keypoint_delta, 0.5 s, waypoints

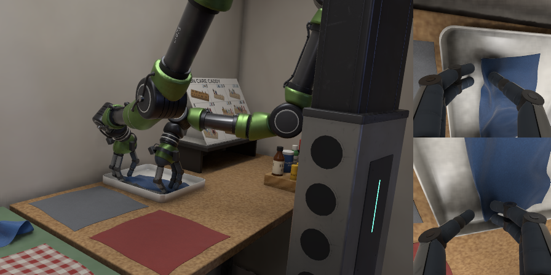R -100 392 1142, 8 99 11, 59 -14 80, 24, tips 0 -20 144, 12 21 146, -12 21 146. L -265 391 1246, 0 99 11, 59 -10 80, 21, tips 0 18 144, 12 -20 146, -12 -19 146. Base. Camera 1226, 1 19 98, 100 -6 0

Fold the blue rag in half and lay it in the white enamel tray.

R500509501497500496503499503t500499501i500500501m500500501 L500509500502500505496501497t500503502i500498501m500498501 B500500500
